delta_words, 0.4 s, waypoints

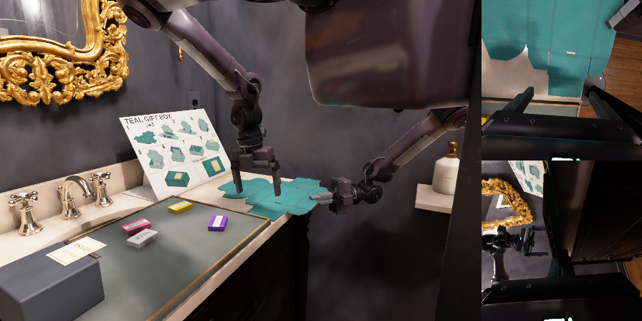R 220 342 840, -95 0 -30, 0 100 0, 3. L 40 274 756, 13 99 3, 85 -10 -51, 110. Base. Camera 344, -1 24 97, 100 3 0

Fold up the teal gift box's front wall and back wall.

R left 2 up 21 near 1 tipaway 0 close 3 L left 71 up 76 away 23 tipaway 6 ccw 8 tipright 29 B500500500
